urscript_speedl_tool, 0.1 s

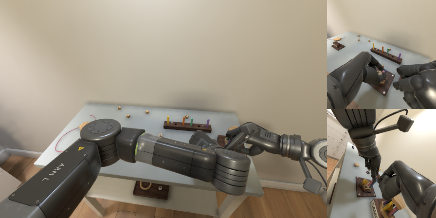R 202 407 291, -48 82 32, -69 -57 44, 0, tips 21 44 80, 17 47 124, 6 44 74, -9 33 67, -22 38 60. L 150 435 321, 42 80 43, 66 6 -75, 0, tips 15 -34 124, 16 -54 126, 6 -44 66, -10 -41 59, -21 -41 54. Base. Head 8 31. Camera 526, -1 64 77, 100 2 0

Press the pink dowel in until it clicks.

speedl(in_tool([0.000, 0.000, 0.000, 0.00, 0.00, 0.00]), a=5) # right
rq_move(255) # right
set_thumb([0.000, 0.000, 0.000]) # right
set_index([0.000, 0.000, 0.000]) # right
set_middle([0.000, 0.000, 0.000]) # right
set_ring([0.000, 0.000, 0.000]) # right
set_little([0.000, 0.000, 0.000]) # right
speedl(in_tool([-0.002, 0.000, 0.009, 0.00, 0.00, 0.00]), a=5) # left
rq_move(255) # left
set_thumb([0.000, 0.000, 0.000]) # left
set_index([0.000, 0.000, 0.000]) # left
set_middle([0.000, 0.000, 0.000]) # left
set_ring([0.000, 0.000, 0.000]) # left
set_little([0.000, 0.000, 0.000]) # left
set_base([0.000, 0.000, 0.00])
set_head([0.00, 0.00])
